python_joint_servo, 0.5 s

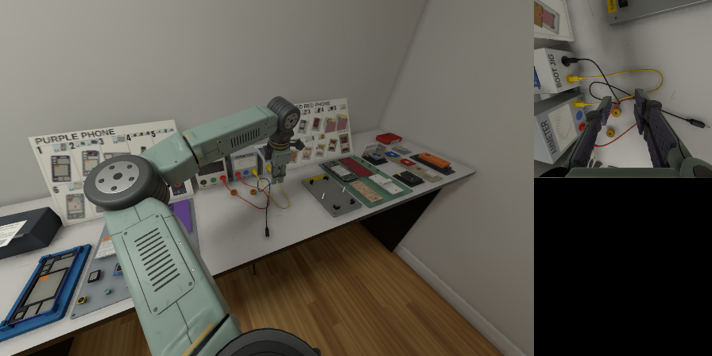R joints -49 109 79 100 83 90 20, 769 -27 936, 25 4 -97, -93 -28 -25, 36. Torso joints 577. Base. Camera 243 1 1320, 80 0 -61, 1 -100 0
arm.servo_j([-0.856, 1.898, 1.377, 1.753, 1.441, 1.576, 0.346])
arm.gripper.move(0.036)
torso.move(0.577)
base.move(0.000, 0.000, 0.000)

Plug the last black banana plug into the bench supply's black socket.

arm.servo_j([-0.975, 1.948, 1.369, 1.843, 1.129, 1.685, -0.444])
